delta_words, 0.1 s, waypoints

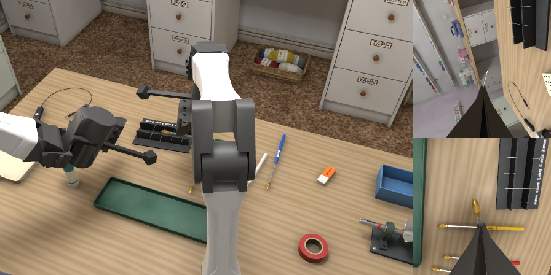R -49 716 719, -11 98 16, -3 -17 99, 3. L -181 702 739, 7 27 96, -47 86 -21, 0. Camera 1642, 2 71 70, 100 -2 0

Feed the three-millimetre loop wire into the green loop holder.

R left 26 up 4 away 15 tipnear 1 cw 6 tipleft 2 close 3 L right 5 up 6 near 5 tipaway 3 ccw 4 tipright 3
